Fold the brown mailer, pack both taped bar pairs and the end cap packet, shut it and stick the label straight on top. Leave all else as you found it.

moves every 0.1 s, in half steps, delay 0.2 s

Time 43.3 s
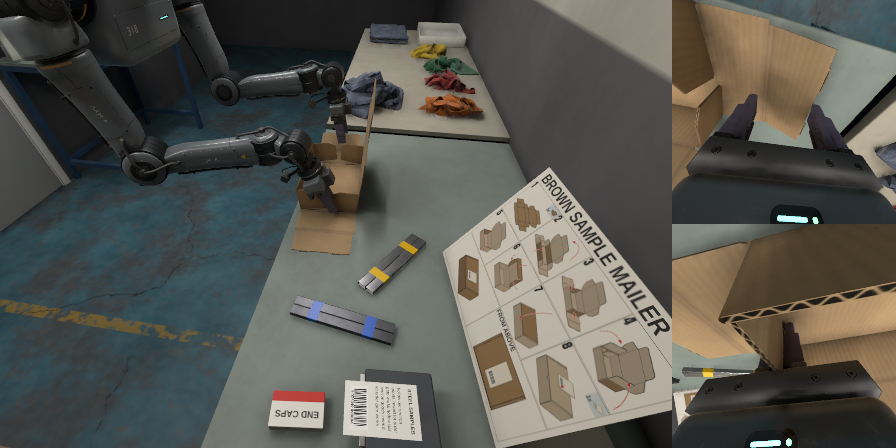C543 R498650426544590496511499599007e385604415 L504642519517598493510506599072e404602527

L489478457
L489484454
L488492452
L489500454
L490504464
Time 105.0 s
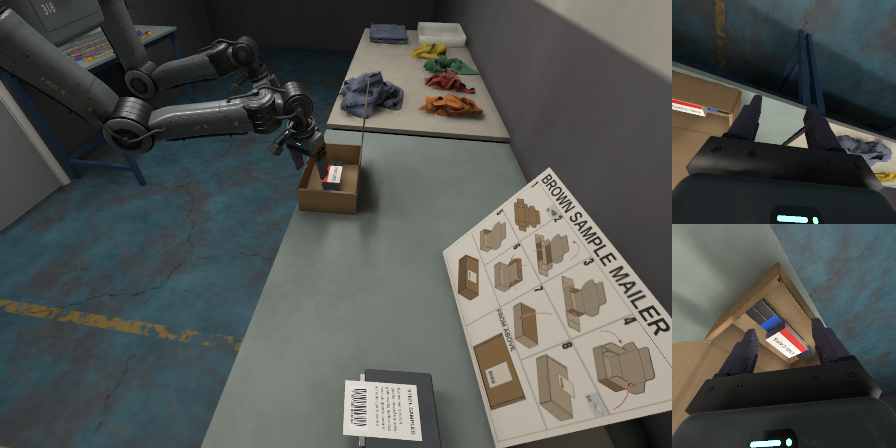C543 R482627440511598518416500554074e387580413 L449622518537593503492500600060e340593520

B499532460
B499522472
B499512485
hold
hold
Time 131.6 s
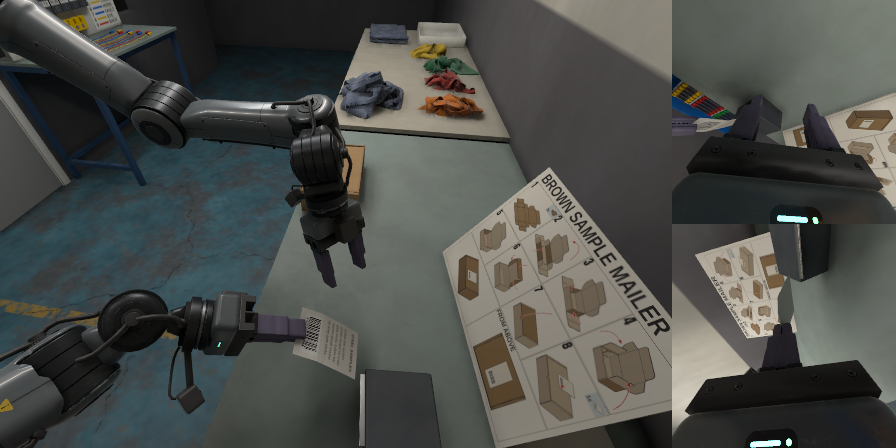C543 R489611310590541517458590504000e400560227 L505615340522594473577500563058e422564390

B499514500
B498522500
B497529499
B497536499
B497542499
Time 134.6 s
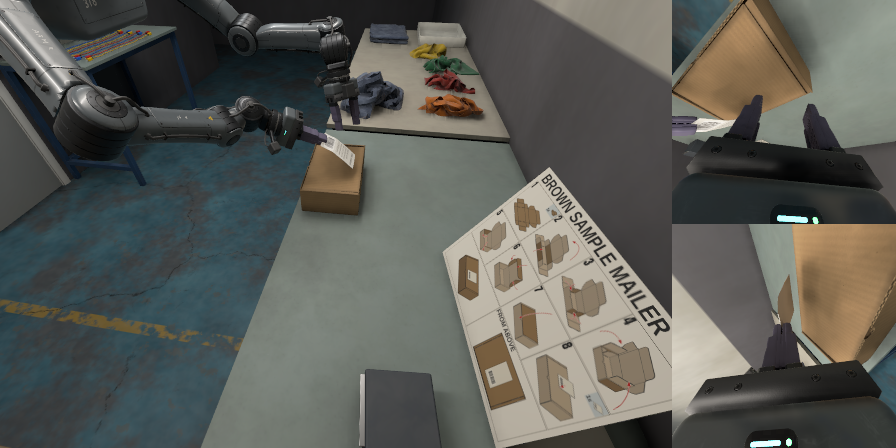C543 R491611455590541516458590505000e401560373 L508616485521594473578500562058e426564536

hold
hold
hold
hold
R497526497
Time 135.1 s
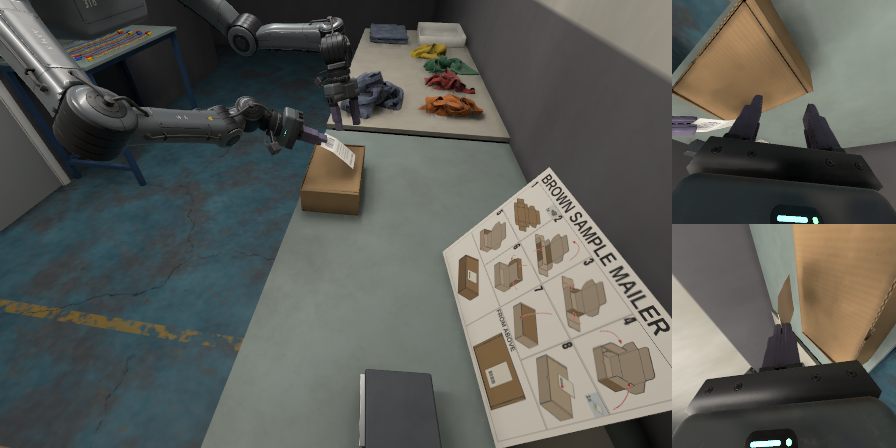C543 R491611455590541516458591505000e401560373 L508616485521594473578500562058e426564536

R496552495
R490560498
R484554500 L499502493
R483548502 L497506460
R483542502 L492512424
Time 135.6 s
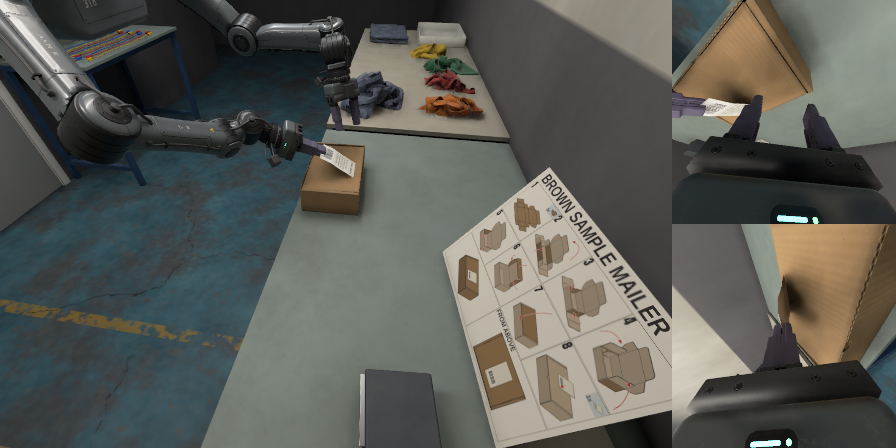C543 R490621454590541516458590505000e400563375 L508616484521594473578500562058e426564536

R484534500 L489514409
R489524499 L489514409
R494514500 L490516410
R496506501500498500500 L490522413
L492544433
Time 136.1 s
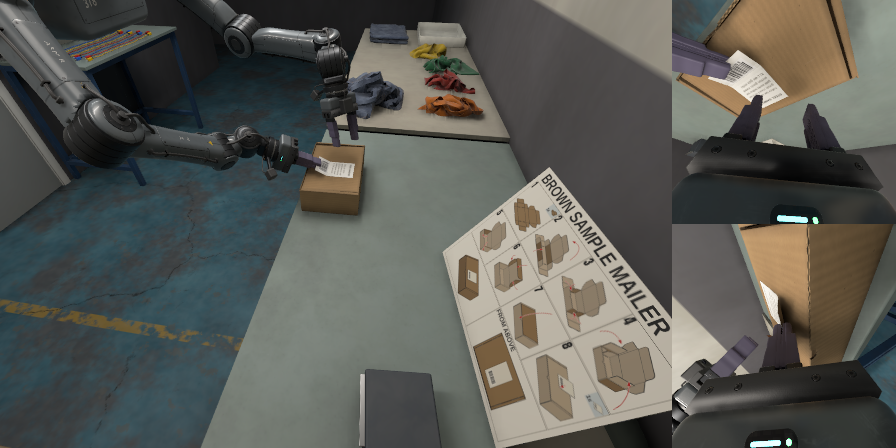C543 R486631454590541516458591505000e397568379 L506619463521594473578500562058e426563526

L494564457
L495564483
L499546496
R498496501 L500524503
R500500500500500500500 L500504500
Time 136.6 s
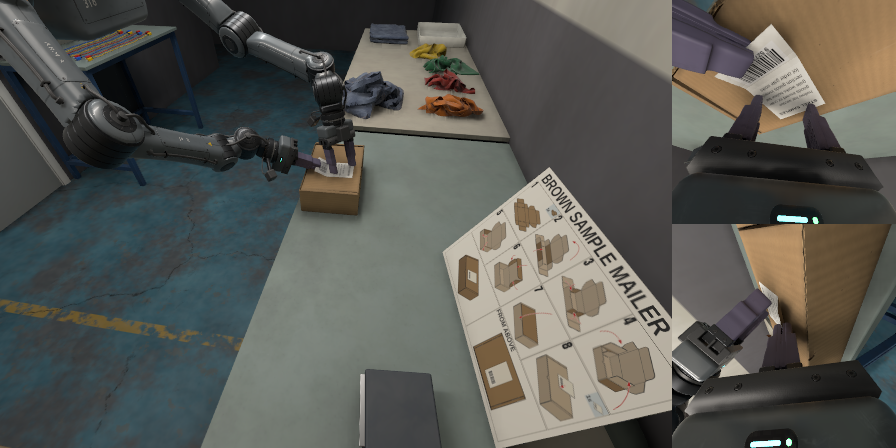C543 R486631454590541516458591505000e397568379 L504632450521594473578500562058e427559516

hold
hold
hold
hold
L502504499500498497500
L502506499499498493500
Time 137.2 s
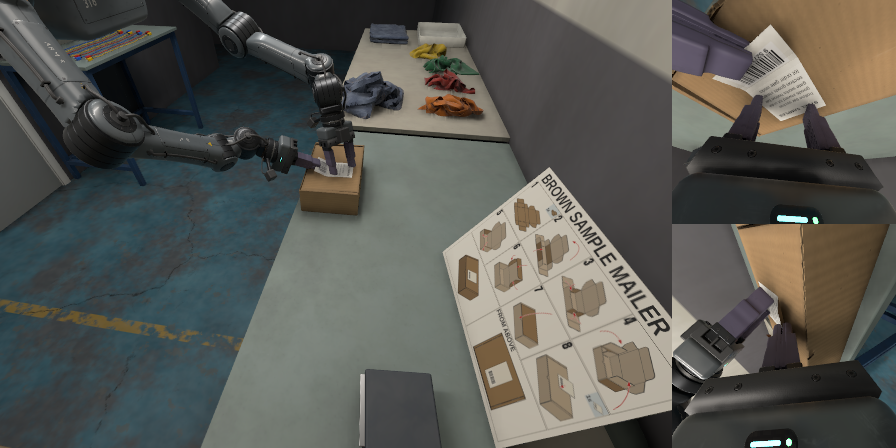C543 R486631455590541516458591504000e397568379 L504632450521594473578500562058e426560516

L499510498
L497512500500500497500
R500496500
R499494498500500500512
hold
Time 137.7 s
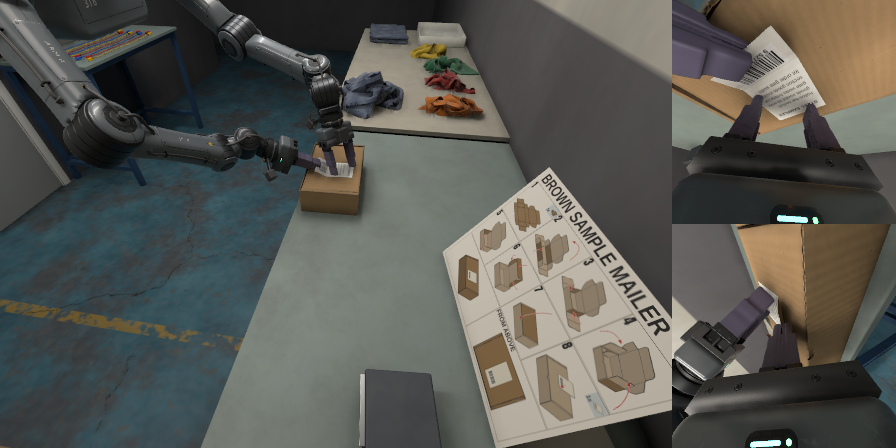C543 R486631455590541516458591504000e397568379 L504633450525593473578497563058e425562518

R497494500
hold
hold
hold
R493498501
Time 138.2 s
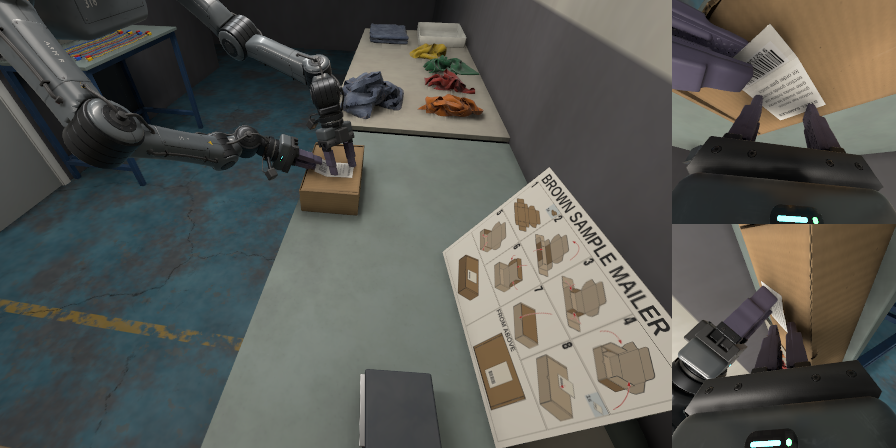C543 R486630454590541516458591505012e397567379 L504633450525593473578498563058e425562518

R467486502
R438474501 L494510500
R421474479 L489494499
R418480455500500500540e468486448 L480478501
R425486435500500500540e464480441 L462478502
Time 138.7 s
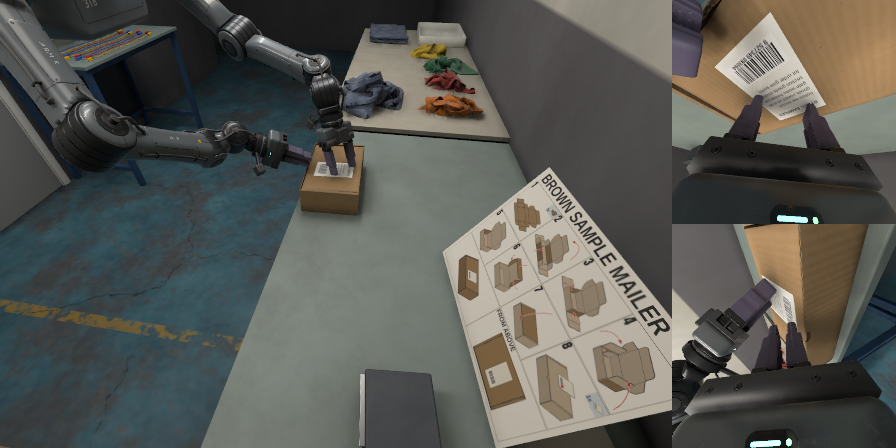C543 R477626455590541517458591505012e395567376 L504632450525593473578498563058e425562518

R444490430500500497540e461478441 L449492505
R468496454500500500540 L460512506
R488500486500500500540 L484522503
R504498502500502497530 L501520502
L501514502
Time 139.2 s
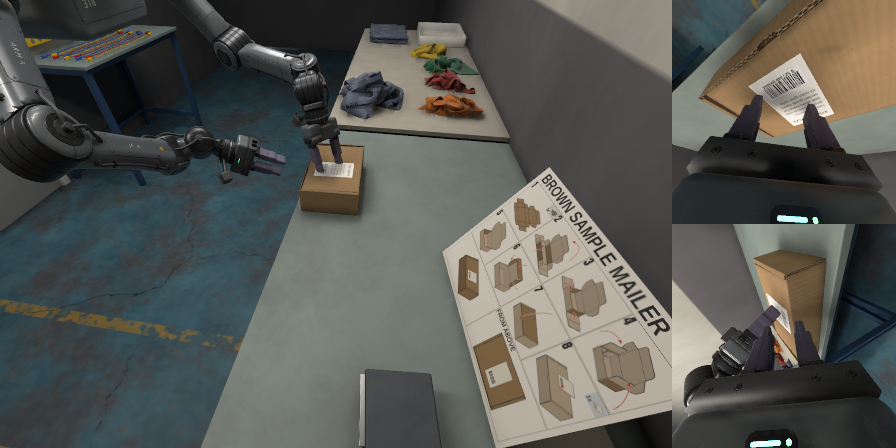C543 R461623440590541517458590504038e386563361 L494631451525593473578497563058e418570523

R499502498500500500500 L497510500
L497512500
L497514500
R500500500 L497508500
L497480500
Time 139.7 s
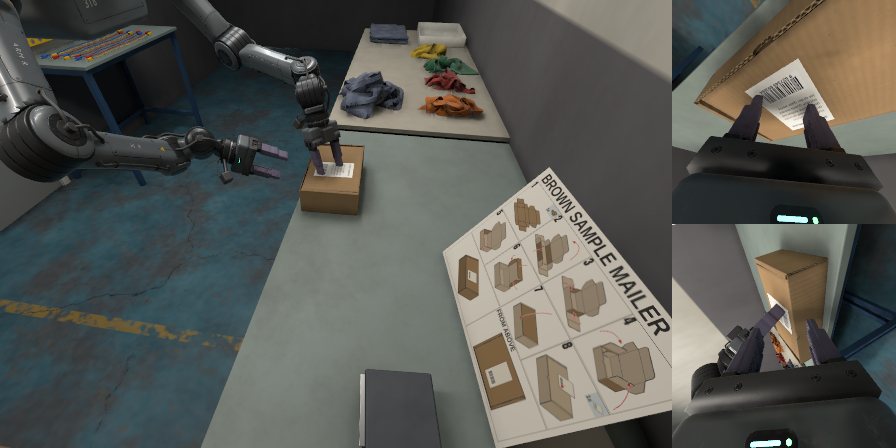C543 R462623440590540516459591505061e386563362 L495633451525593473578497563058e418571523

L497446503
L499428520
L499436538500500500500
L495448555
L495460561
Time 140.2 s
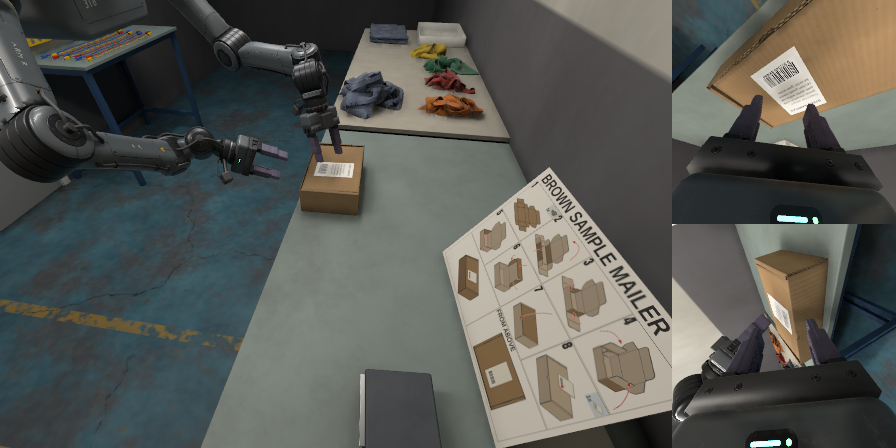C543 R462623440590540516459591505061e386563362 L494621454525593473578497563058e418571523

L497480540
L501494513
hold
L500500500
hold
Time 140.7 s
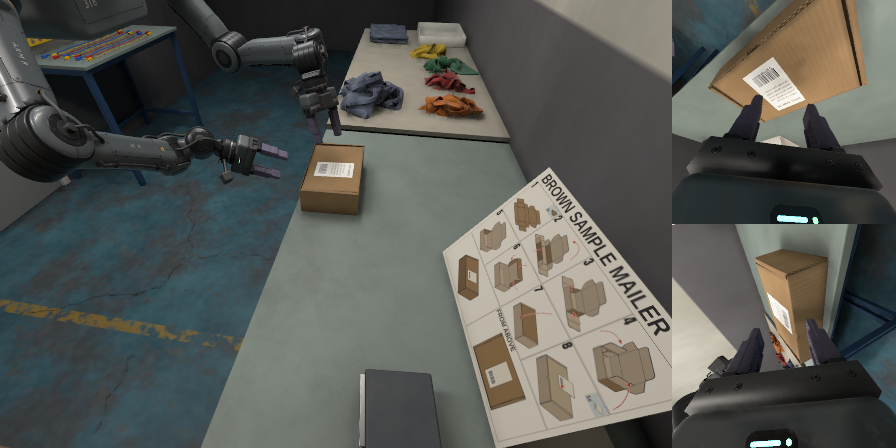C543 R462623440590540516459591505061e386563362 L493614463525593473578497563058e415573524

hold
hold
hold
hold
hold
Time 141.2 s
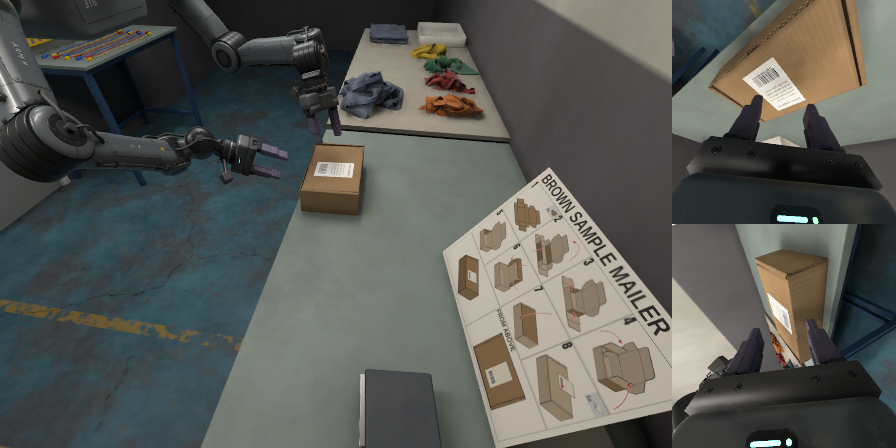C543 R462623440590540516459591505061e386563362 L493614463525593473578497563058e415573524

hold
hold
hold
hold
hold
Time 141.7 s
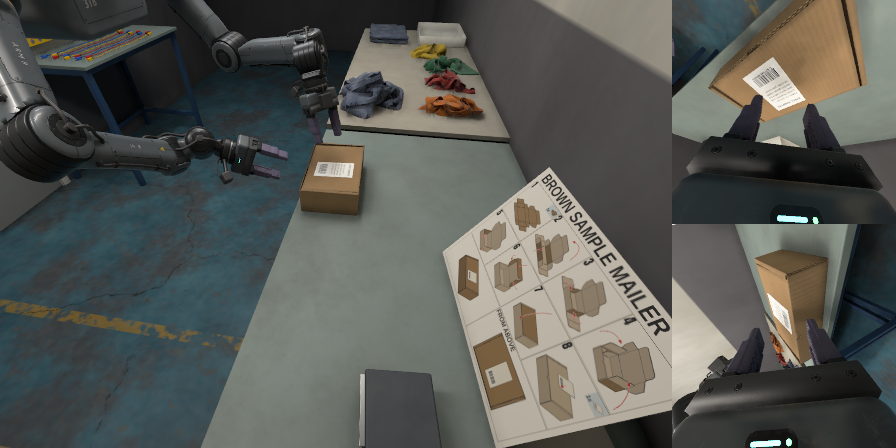C543 R462623440590540516459591505061e386563362 L493614463525593473578497563058e415573524

done
